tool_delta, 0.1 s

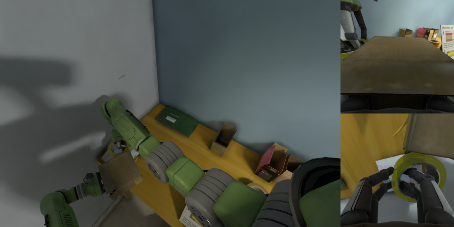R -226 692 436, 1 100 0, -74 1 -67, 10, tips 18 -13 146, 18 14 146, -18 13 145, -18 -13 145. L -220 701 286, 83 18 52, 53 -2 -85, 106, tips 18 65 149, 18 -57 153, -18 -59 152, -18 64 151. Base. Camera 849, 0 73 69, 100 0 0

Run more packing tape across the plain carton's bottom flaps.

R501488501505502505490t499530482i501458471m501459470r501539475 L503499497488478504520t500536481i500447468m500448468r500547469 B500500500
